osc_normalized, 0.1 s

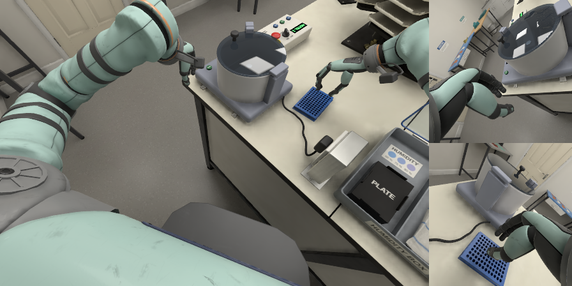R 595 -140 961, -14 7 -99, 41 91 0, 25, tips 13 20 105, 17 58 106, 3 58 105. L 445 226 1042, 0 0 -100, -99 -15 0, 25, tips 13 -21 105, 18 -58 105, 4 -58 105. Base. Camera 104 24 1388, 44 19 -88, 33 -94 -3

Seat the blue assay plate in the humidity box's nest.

[0.000, 0.000, 0.000, 0.000, 0.000, 0.000, 0.08, -0.003, -0.050, 0.003, 0.003, 0.063, -0.003, 0.000, 0.041, 0.003, 0.000, 0.000, 0.000, 0.000, 0.000, 0.000, 0.37, 0.000, 0.000, 0.000, 0.000, 0.000, 0.000, 0.000, 0.000, 0.000, 0.000, 0.000, 0.000]
